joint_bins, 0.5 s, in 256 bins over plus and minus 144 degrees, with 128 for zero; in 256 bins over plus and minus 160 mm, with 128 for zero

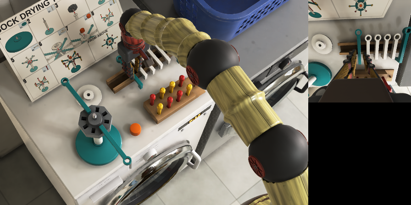R joints 20 55 25 55 0 45 -7, 725 -254 73, 0 0 -100, -23 -97 0, 22. Torso joints 410. Base. Camera 253 343 1496, 22 -35 -91, -78 -62 5

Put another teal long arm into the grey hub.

128 129 128 127 128 128 128 42 128 128 128 128
